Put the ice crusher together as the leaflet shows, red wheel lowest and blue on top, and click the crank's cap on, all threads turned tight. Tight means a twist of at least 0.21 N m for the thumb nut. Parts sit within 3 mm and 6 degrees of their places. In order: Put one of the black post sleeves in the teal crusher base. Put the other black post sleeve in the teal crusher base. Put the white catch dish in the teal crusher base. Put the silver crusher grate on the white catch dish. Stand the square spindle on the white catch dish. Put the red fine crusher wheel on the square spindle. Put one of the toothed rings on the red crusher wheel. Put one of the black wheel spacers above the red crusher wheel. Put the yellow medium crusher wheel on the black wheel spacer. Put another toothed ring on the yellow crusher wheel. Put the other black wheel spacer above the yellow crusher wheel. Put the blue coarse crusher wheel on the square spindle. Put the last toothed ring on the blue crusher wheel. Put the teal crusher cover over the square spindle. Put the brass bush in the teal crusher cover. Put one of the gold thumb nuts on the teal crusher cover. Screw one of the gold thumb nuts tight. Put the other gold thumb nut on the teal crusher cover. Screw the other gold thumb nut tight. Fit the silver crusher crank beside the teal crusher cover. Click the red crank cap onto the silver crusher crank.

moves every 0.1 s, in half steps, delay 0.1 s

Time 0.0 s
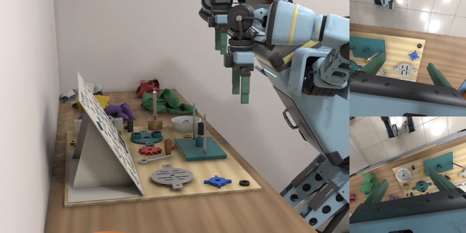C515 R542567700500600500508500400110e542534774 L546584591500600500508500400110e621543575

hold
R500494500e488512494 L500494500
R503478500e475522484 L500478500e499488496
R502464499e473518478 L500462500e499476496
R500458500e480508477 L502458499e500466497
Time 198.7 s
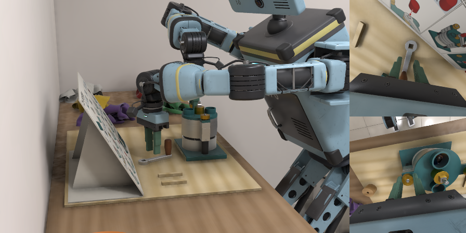C515 R518609665500600501516500401027e503538739 L484632621500600500441500581031e549571580

R499500498498594501500
R499500498498548501500
hold
hold
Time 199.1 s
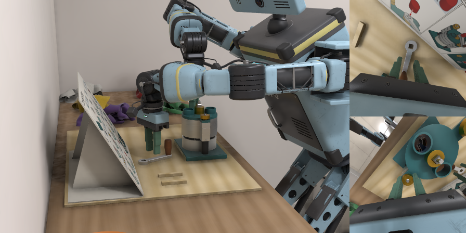C515 R518609665500600500465500406027e506533738 L484633621500600500441500581031e549571581

R499500498500504500511 L500516500500498500500
L501530502
L501532502
L498524501
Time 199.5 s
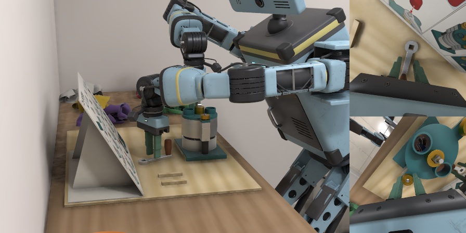C515 R518609665500600500464500407027e506533738 L484637621500600500440500580031e549572581

L500518500
L500512500
hold
hold
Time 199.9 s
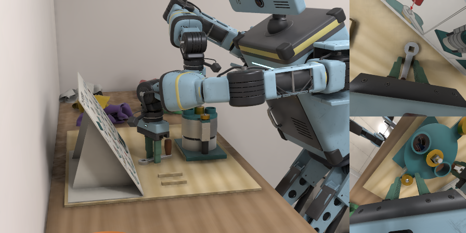C515 R518609665500600500463500407038e506533738 L484640621500600500440500580031e549575581

L500500500500500500469
hold
L500502500
hold
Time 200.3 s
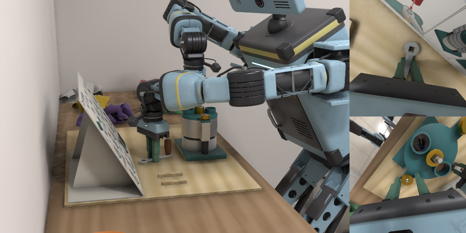C515 R518609665500600500463500407038e506533738 L484640621500600500441500580015e549575581

hold
R500500500
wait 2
R494472499
R483454500499502498500
R448476501495510494500
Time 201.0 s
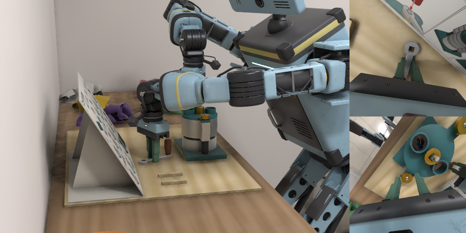C515 R517605665500600500463500407038e506532739 L484640621500600500441500580015e549575581

R411516502492520486500e482536526 L499496498
R388540504492526483500e477550520 L499470498
R382548503492526483500e476558511 L499436498
R383550501491526484500e475566504 L500402500
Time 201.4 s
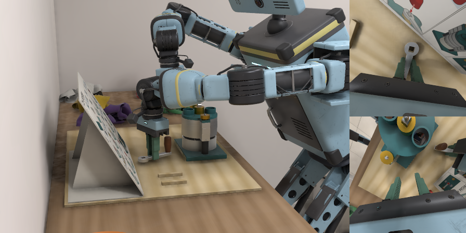C515 R497609665510599495449500414038e503538744 L484636621500600500440500580015e549574581

R380550500488526484500e478564494 L501382502e504436502
R378552501486526485500 L506382508e505438504
R380550500488524487500 L516394518500496500500e505440506
R393548498489522488500 L536414535499470498500
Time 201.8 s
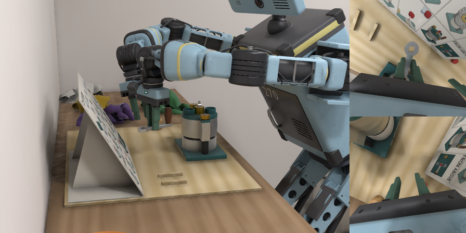C515 R472621665520597483434501425038e498553742 L485612622500600501440499580015e550561581

R409542496488520491500 L553428550500442500500
R446544498494514495500 L567454562502428499500e514452499
R475536496 L574464572502426499500e512450506
R492522496 L581470577500424497500e512456509
